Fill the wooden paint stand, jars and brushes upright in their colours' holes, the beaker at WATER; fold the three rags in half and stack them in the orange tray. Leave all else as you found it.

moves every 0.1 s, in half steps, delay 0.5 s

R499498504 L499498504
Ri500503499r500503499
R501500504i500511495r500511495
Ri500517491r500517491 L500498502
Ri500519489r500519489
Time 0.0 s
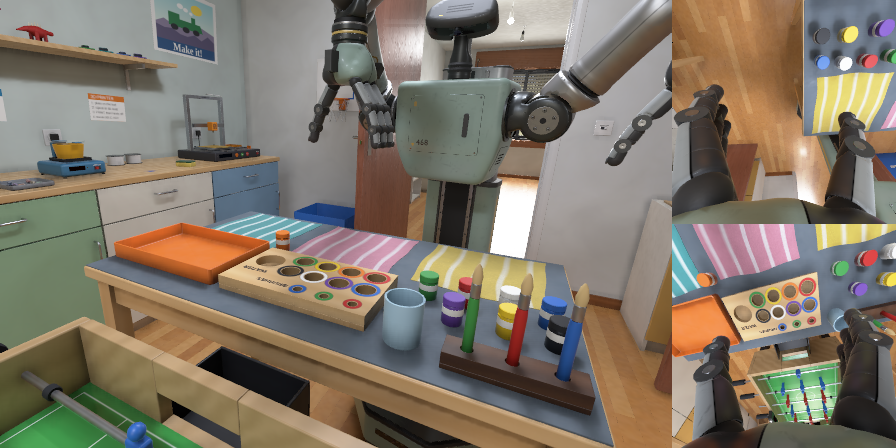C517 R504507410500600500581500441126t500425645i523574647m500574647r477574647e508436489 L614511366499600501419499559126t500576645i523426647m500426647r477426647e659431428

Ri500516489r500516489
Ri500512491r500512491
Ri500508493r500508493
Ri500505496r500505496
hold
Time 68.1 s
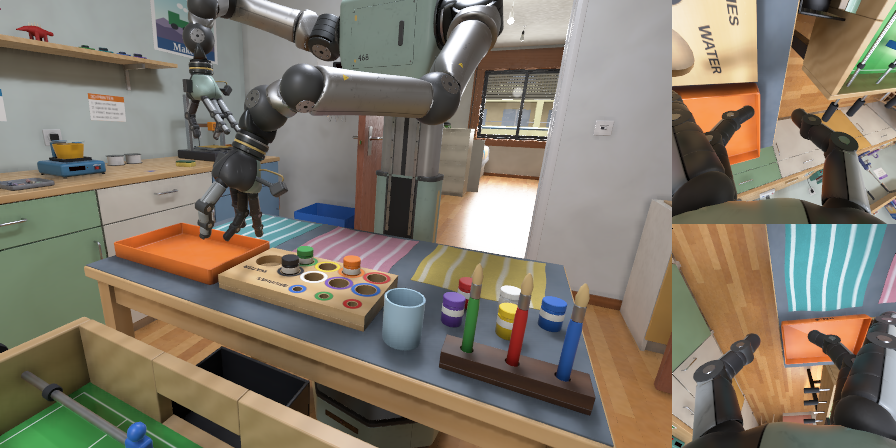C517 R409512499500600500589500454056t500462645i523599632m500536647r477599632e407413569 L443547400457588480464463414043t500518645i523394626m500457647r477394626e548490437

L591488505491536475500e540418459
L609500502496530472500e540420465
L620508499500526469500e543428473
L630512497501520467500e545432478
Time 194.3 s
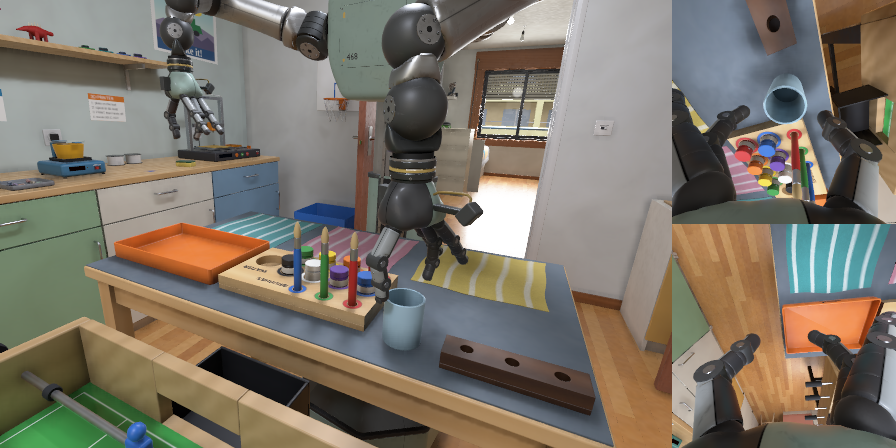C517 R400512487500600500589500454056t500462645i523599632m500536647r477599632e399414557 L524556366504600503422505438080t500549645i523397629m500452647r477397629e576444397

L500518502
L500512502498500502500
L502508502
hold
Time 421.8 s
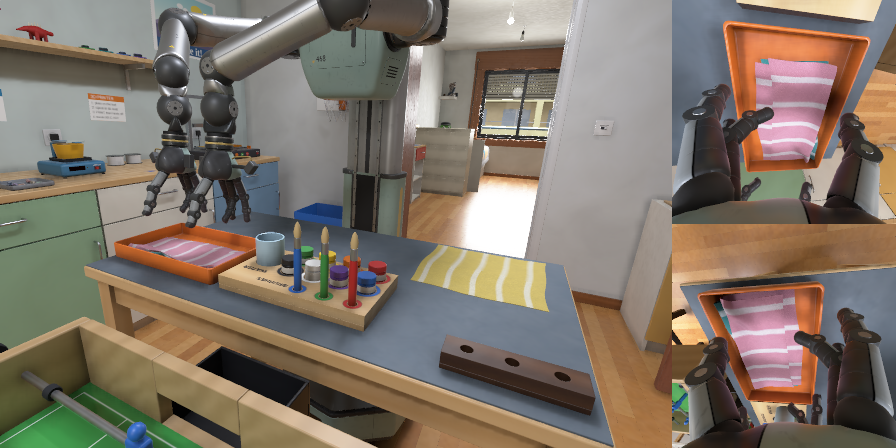C517 R400555463495600491545510589077t500426644i523584643m500521647r477584643e386442529 L434555442496599491455490411078t500574644i523416643m500479646r477416643e501448437

R564496540507500496500t500512500 L571498544507500496500t500488500
R573498536507500496500t500512500 L578498539507500496500t500487500
R577502527507500496500t500512500 L581500528507500496500t500488500
R579506516507500496500t500512500e526508460 L585504517507500496500t500488500
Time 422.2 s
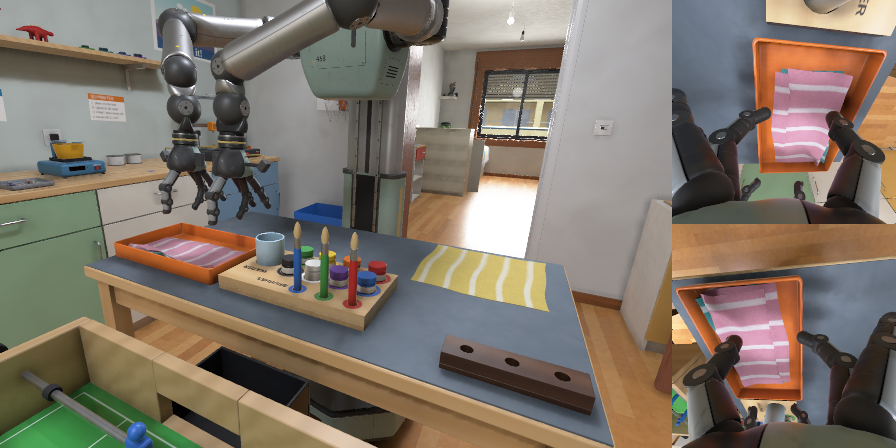C517 R406555468497600494545507589063t500442645i523601630m500523647r477601631e385442531 L441555448497600494455494411064t500558645i523398629m500477646r477399631e506447433

R583506505507498496500t500512500e533508452 L588508508507500496500t500488500
R582506499507498496500t500512500 L588508502507500496500t500488500
R584508499507500496500t500501499m500497499 L589508498505500497500t500499500m500503500
R581508497505500497500t500505499i500499500m500490497r500499500 L587508498505500497500t500495498i500503502m500510497r500500499
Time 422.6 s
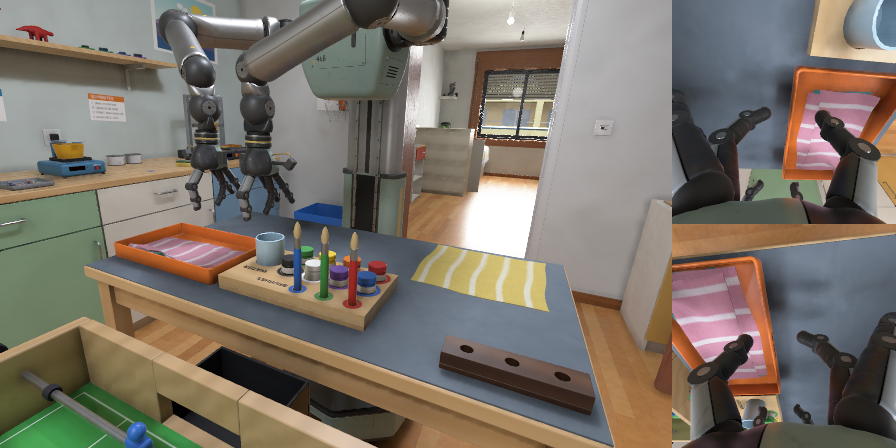C517 R419555477500600499545501589050t500455645i523602630m500523647r477601631e385442530 L456555457500600499455499411050t500545645i523398629m500477646r477399631e515448428

R581508495505500497500t500502500i500501499m500501500r500501499 L587508498505500497500t500497500i500499500m500499500r500498498
R580508493505500497500t500504500r500502498 L585508495505500497500t500495500
R581510489t500504501 L586510490505500497500e578494492
R579510488504500499500t500503500i500502498m500495499 L585510488505500497500t500497499i500501501m500506499r500498498
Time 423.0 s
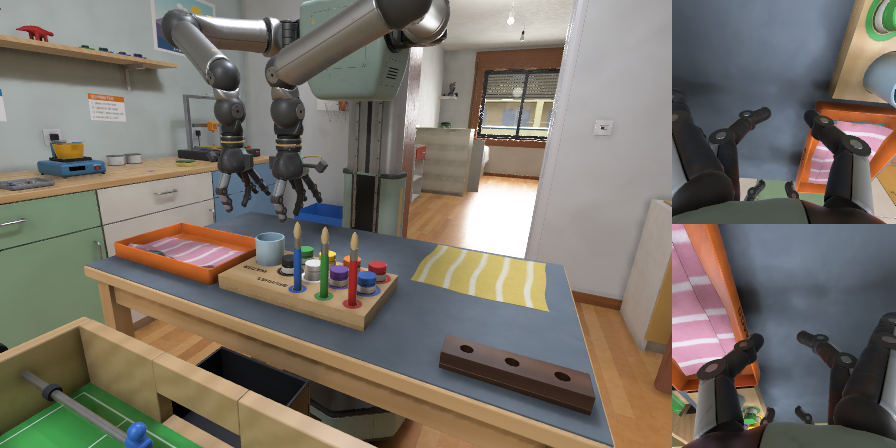C517 R436556479502600505544495590037t500468645i523602630m500523647r477601631e391445521 L474556459502600504455504411037t500531645i523398629m500477646r477399631e529450422

R579510486504500499500t500508497i500499501m500485495r500499500 L585510484504500497500t500499500i500500501m500499500r500497497
R576512484504500497500t500501500i500502498m500501500r500503497 L584512482504500497500t500497499m500503499r500498498
R572512483i500504497m500507502r500503498 L580512481504500497500t500499501m500496501r500496496
R566510482502500498500r500503498 L576512482504500497500
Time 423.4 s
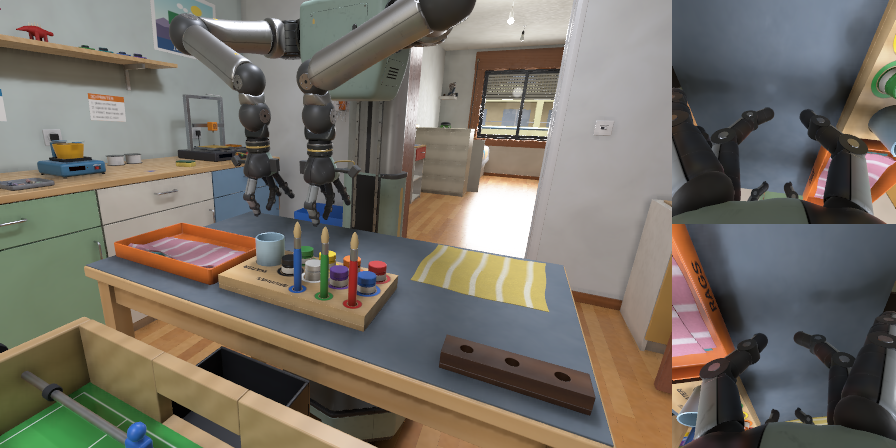C517 R454558478504599509544490589031t500472645i523600632m500521646r477599632e401450511 L493558458504600508455509411031t500527645i523398629m500479646r477400632e546450419

R558508486i500502498r500504496 L566510482i500499499
R550508487502500500500r500503497 L556508484502500498500
R539506492r500504497 L545506489
R529504494 L537504492502500500500e531492510
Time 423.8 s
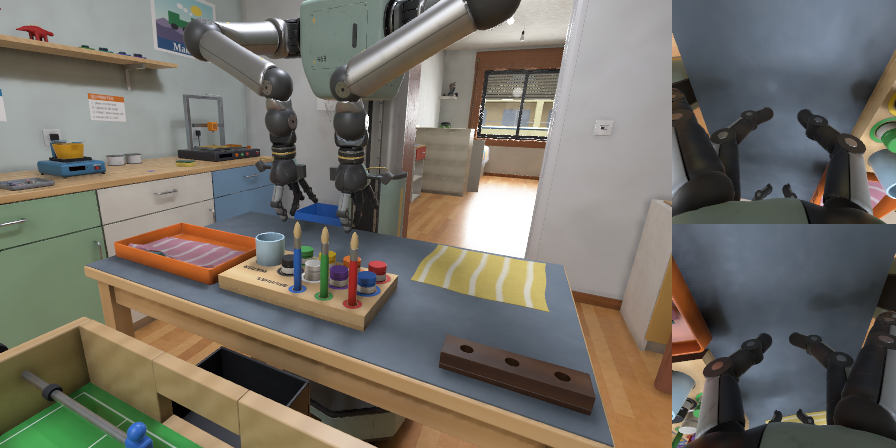C517 R471561474505599512544487589019t500477644i523599632m500514644r477597634e413455502 L511561454505599511455512411028t500525644i523397629m500480646r477401632e564450419

R520502496500500498500r500503497 L525502495
R514502497r500501499 L516500497
hold
hold
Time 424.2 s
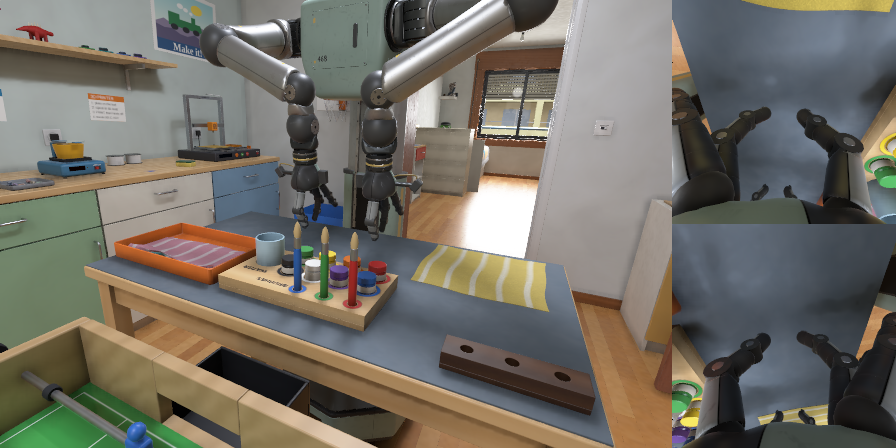C517 R484563470506599514544485588030t500475645i523602629m500523647r477599632e425458497 L526563449507599513455515412030t500524645i523399630m500477646r477401632e579449422

hold
hold
hold
R497498505 L496498503
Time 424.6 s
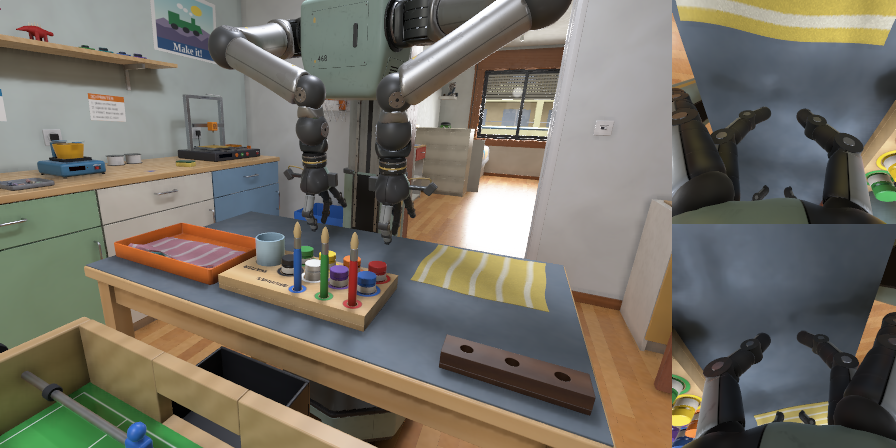C517 R489564469507599514544484588030t500475645i523602629m500523647r477603629e430459495 L532564448507599514455516412030t500524645i523399630m500477647r477401632e584448424

hold
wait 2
B500502500
B498509500
B496519500
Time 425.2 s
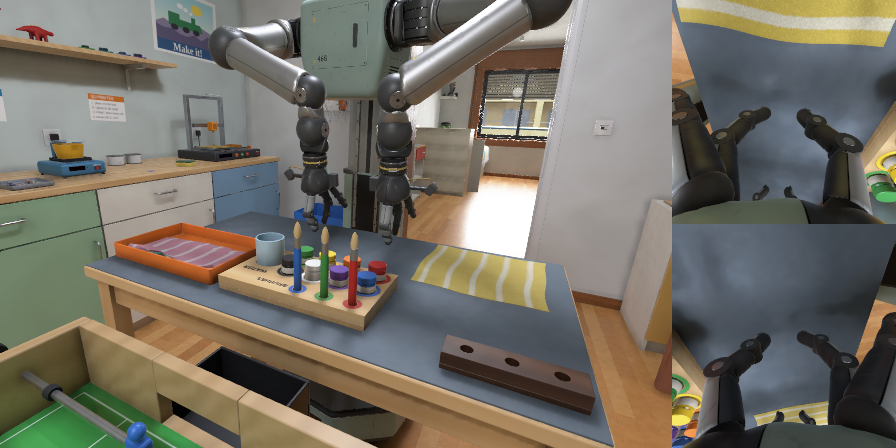C517 R489564469507599514544484588030t500475645i523602629m500523647r477603629e430459496 L532564447507599514455516412030t500524645i523399630m500477647r477401632e584448424

L504500501500500500500 B495529500
B494537500
B492545500
B490551500
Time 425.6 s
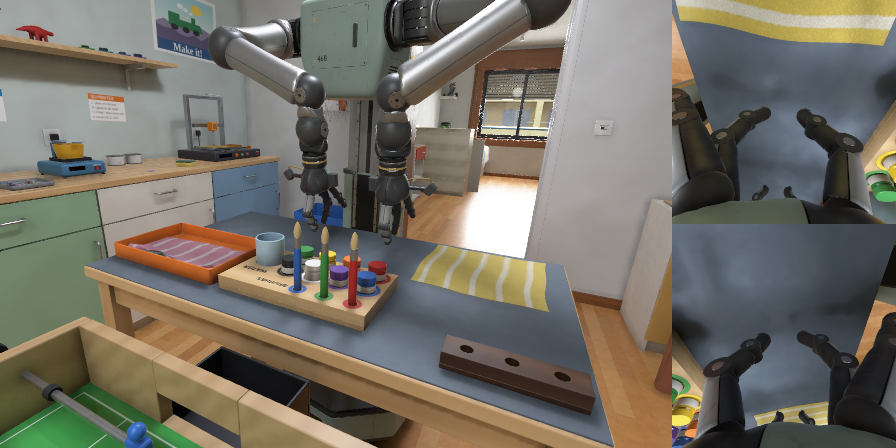C517 R489564469507599514544484588030t500475645i523602629m500523647r477603629e430459495 L532564447507599514455516412030t500524645i523399630m500477647r477401632e584448423

B489555500
B489558500
B490559500
B489559500
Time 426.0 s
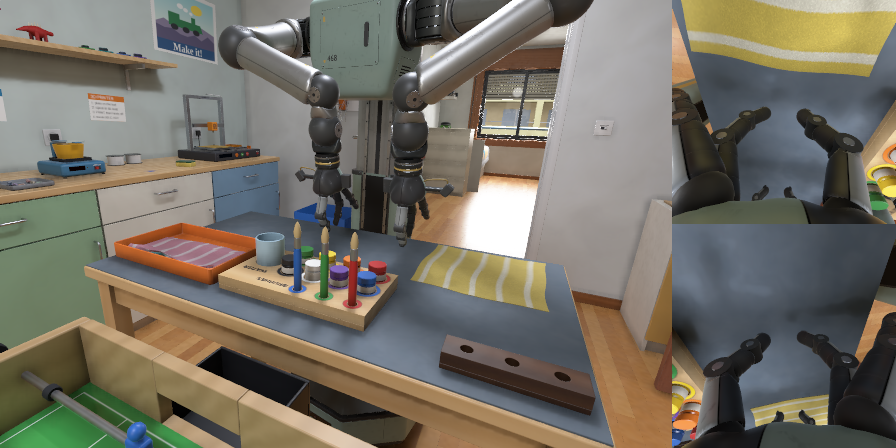C517 R499564464507599514544484588030t500475645i523602629m500523647r477603629e440459490 L542564443507599514456516412030t500524645i523399630m500477647r477401632e595448418

B490556500
B491552500
B492546500
B492538500
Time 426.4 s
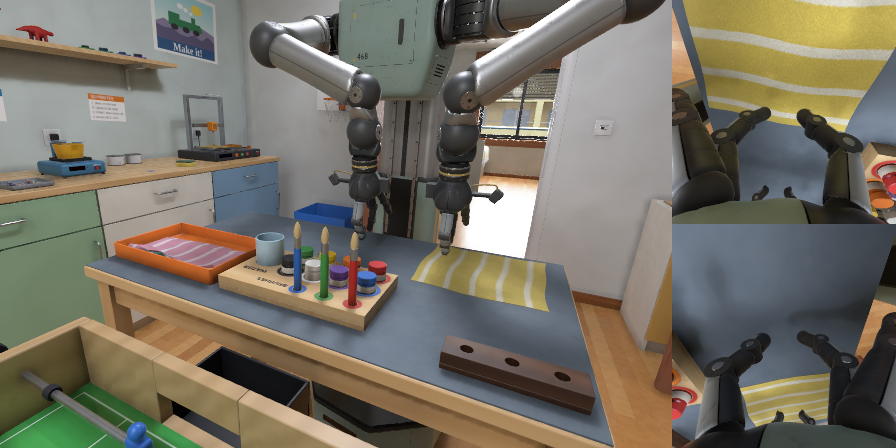C517 R521564454507599514544484588030t500475645i523602629m500523647r477603629e461459480 L564564432507599514455516412030t500524645i523399630m500477647r477401632e616448408

B494530500
B496521500
B498511500
hold
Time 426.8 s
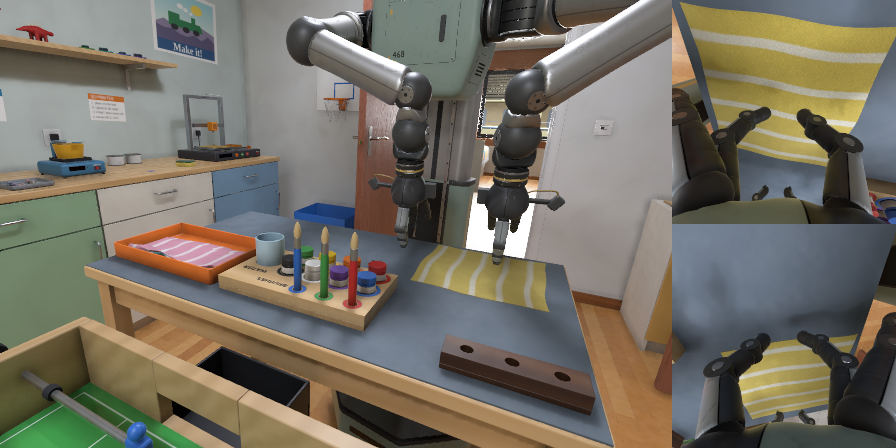C517 R544564442507599514544484588030t500475645i523602629m500523647r477603629e484459469 L586564421507599514456516412030t500524645i523399630m500477647r477401632e638448397

hold
hold
hold
hold
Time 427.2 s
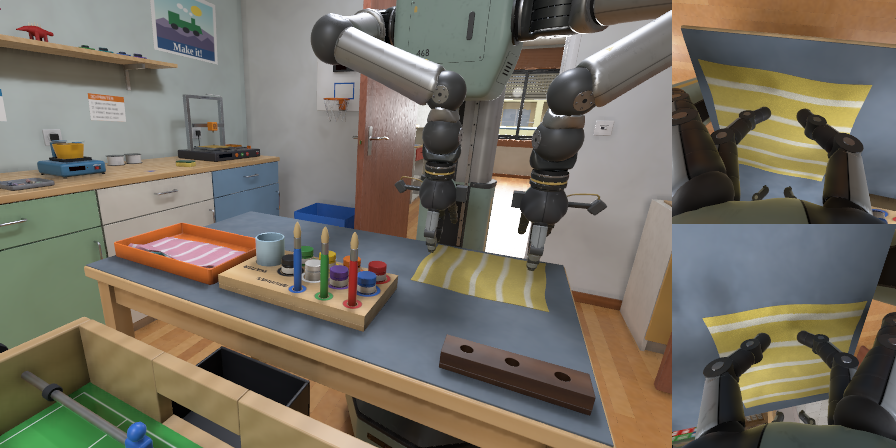C517 R556564436507599514544484588030t500475645i523602629m500523647r477603629e496459463 L599564415507599514455516412030t500524645i523399630m500477647r477401632e650448391

R502502502 L502502502
R501504504 L501504504
R499508506 L499508504
R502514508 L501514506e503518504
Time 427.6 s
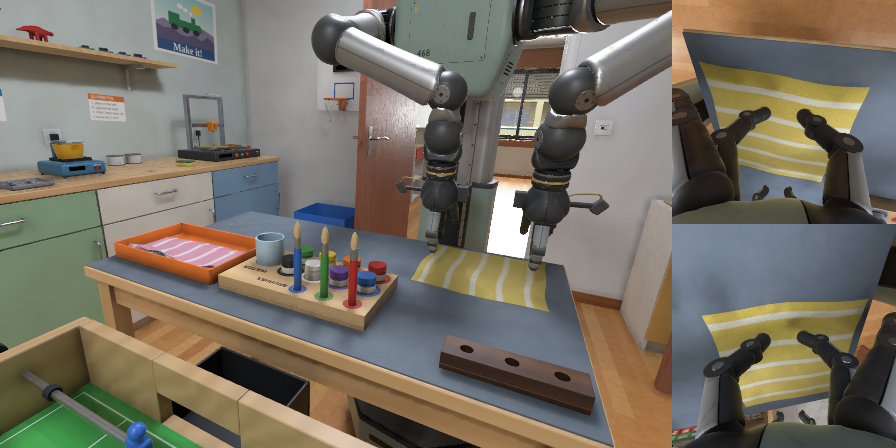C517 R556564436507599514544484588030t500475645i523602629m500523647r477603629e497459463 L599564415507599514455516412030t500524645i523399630m500477647r477401632e651448390

R504516507 L503518505e505522505
R506516507 L505518505e505516503
R505514505 L503516504e502512502
R504514507 L503514505e500512502
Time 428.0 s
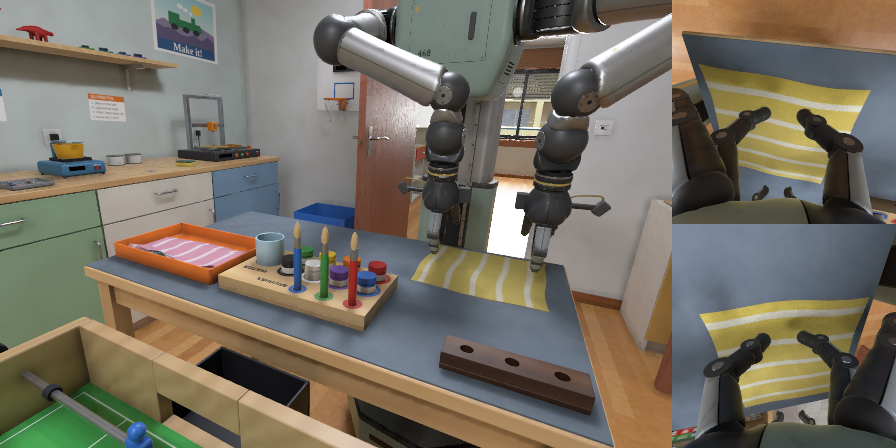C517 R557565436507599514544484588030t500475645i523602629m500523647r477603629e497460463 L599565415507599514456516412030t500524645i523399630m500477647r477401632e651448391

R503514505 L503512505e498508500
R501512506 L501512504e496506499
R501510504 L500512502e496506499
R501508504 L501510504
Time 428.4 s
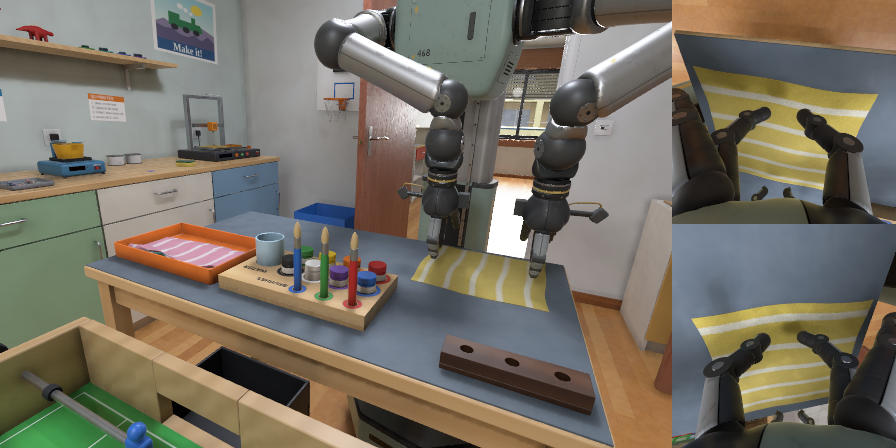C517 R557568437507599514544484588030t500475645i523602629m500523647r477603629e498462463 L600568415507599514455516412030t500524645i523399630m500477647r477401632e652452391

R500508502 L501508504
R498506502 L500506502
R498506502 L500504502
L500504502
